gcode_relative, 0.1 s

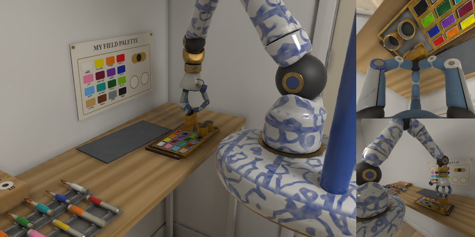R 449 -174 72, 3 0 -100, 91 40 2, 15, tips 0 -16 132, 14 7 132, -13 8 131. Base. Camera -77 761 474, 49 -79 -37, -85 -53 1

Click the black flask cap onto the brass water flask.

G91 G1 X0.1 Y0.0 Z-1.3 A0.0 B0.0 C0.0 S0.4
M100 (thumb) 0.0 -3.9 2.4
M100 (index) 3.4 3.0 4.8
M100 (middle) -4.6 2.4 3.8
